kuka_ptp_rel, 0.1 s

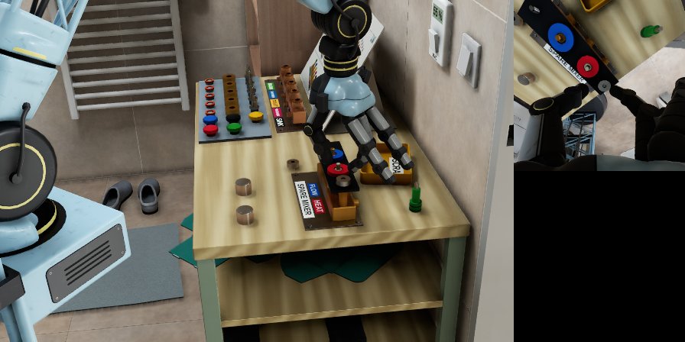R joints 10 30 -15 112 13 40 61, 621 -231 133, 1 1 -100, -8 -100 -1, 36, tips 0 -31 175, 30 125 157, 0 29 178, -30 123 159. Torso joints 485. Camera -374 -780 724, 70 53 -47, 58 -82 -6

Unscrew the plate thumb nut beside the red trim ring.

PTP_REL {A1 0.14, A2 0.76, A3 0.10, A4 0.04, A5 0.28, A6 -0.58, A7 0.01}
GRIP(35.9)
